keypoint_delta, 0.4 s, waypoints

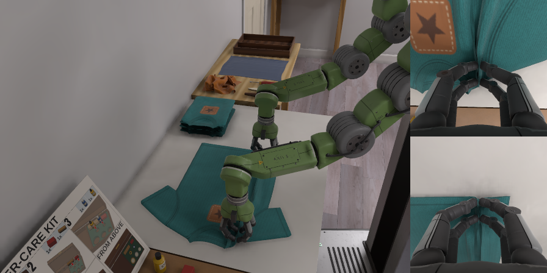R 181 901 1163, -1 100 0, 95 1 -30, 1, tips 18 -9 145, 18 8 144, -18 8 144, -18 -8 145. L 51 902 772, 0 100 1, 95 0 -31, 0, tips 19 8 144, 18 -8 144, -18 -8 144, -18 9 144. Base. Camera 916, -3 57 82, 100 5 0

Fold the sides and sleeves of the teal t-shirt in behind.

R497482501505500499496500501t500529480i500460470m500459469r500540469 L497484501500499499500500499t500471481i500540469m500540470r500459470
